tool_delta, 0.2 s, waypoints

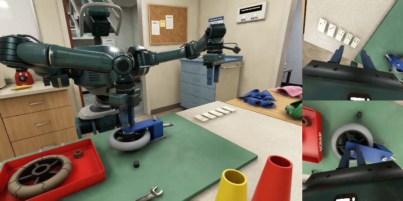R -92 261 533, -1 100 1, 53 0 85, 20. L 271 165 741, 1 100 -1, -70 0 -71, 53. Base. Camera 360, -1 31 95, 100 5 0

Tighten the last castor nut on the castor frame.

R500500500500500440500 L500500499500500501500 B500500500
